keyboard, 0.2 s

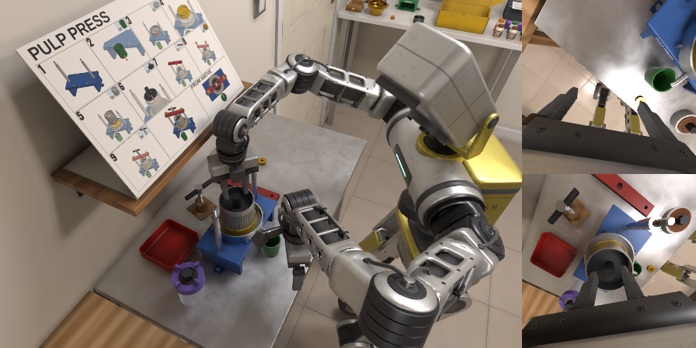R -70 696 634, 0 100 1, 94 -1 34, 40. L 71 771 472, 0 100 0, -6 0 100, 107. Base. Camera 894, -1 71 71, 100 1 0

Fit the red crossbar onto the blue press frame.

R> a6 r11 w20 i5 q6 j2 z3
